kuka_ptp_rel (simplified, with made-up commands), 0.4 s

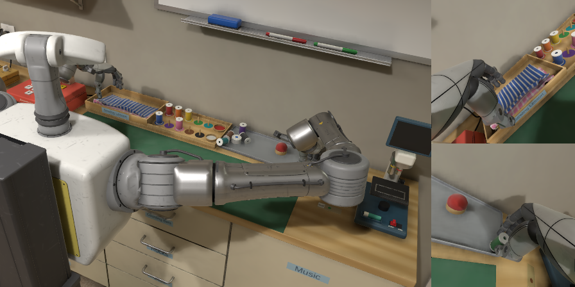R joints 62 81 -68 90 -124 48 -122, 690 -465 40, 13 -4 -99, 94 -31 14, 21, tips 16 32 134, 25 68 135, 6 69 135, -11 64 132. L joints 101 83 -121 116 43 -26 74, 672 338 119, 13 -3 -99, -96 23 -14, 77, tips 11 -4 134, 25 -97 135, 6 -98 135, -12 -98 131. Torso joints 611. Base. Camera -465 -562 851, 77 30 -56, 40 -91 7

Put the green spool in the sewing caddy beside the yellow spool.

R: PTP_REL {A1 3.46, A2 1.19, A3 1.36, A4 1.29, A5 3.32, A6 4.18, A7 -2.25}
R: GRIP(5.6)
L: GRIP(76.8)
